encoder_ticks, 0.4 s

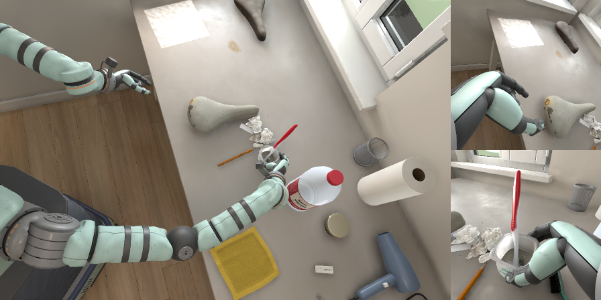R joints 44 67 12 47 99 -64 32, 644 -629 42, 40 50 -77, 78 -63 0, 54, tips 12 6 104, 18 73 105, 4 74 105. L joints 121 27 -81 90 -142 71 -28, 602 -184 182, 27 -86 -43, -69 -48 54, 30, tips 13 -10 104, 13 -68 105, 5 -37 62. Torso joints 95. Camera 226 -503 975, 37 3 -93, 44 -88 15
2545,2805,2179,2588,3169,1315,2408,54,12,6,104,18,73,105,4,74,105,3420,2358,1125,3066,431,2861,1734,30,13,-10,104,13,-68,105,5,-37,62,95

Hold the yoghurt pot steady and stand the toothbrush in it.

2545,2806,2179,2589,3169,1315,2409,39,13,12,104,18,68,105,4,73,105,3420,2358,1125,3067,431,2861,1734,30,13,-9,104,13,-68,105,5,-37,62,95
